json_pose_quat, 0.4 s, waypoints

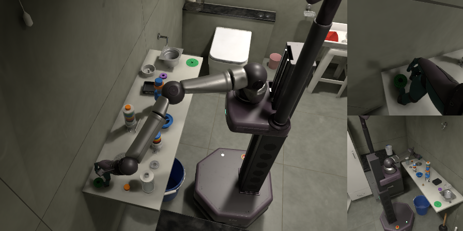R 697 382 848, 35 31 -88, 66 -75 0, 33, tips 15 14 109, 15 80 110, 6 43 74, -10 41 66, -21 39 60. Base. Camera 285 961 2070, 8 -63 -77, -99 -12 0
{"arm": {"position": [0.697, 0.382, 0.848], "rotation": [0.085, -0.908, -0.344, -0.224], "gripper": 0.033, "thumb": [0.015, 0.014, 0.109], "index": [0.015, 0.080, 0.110], "middle": [0.006, 0.043, 0.074], "ring": [-0.010, 0.041, 0.066], "little": [-0.021, 0.039, 0.060]}, "base": [0.000, 0.000, 0.000]}

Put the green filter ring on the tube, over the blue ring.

{"arm": {"position": [0.708, 0.392, 0.821], "rotation": [0.085, -0.908, -0.343, -0.225], "middle": [0.006, 0.043, 0.073]}}
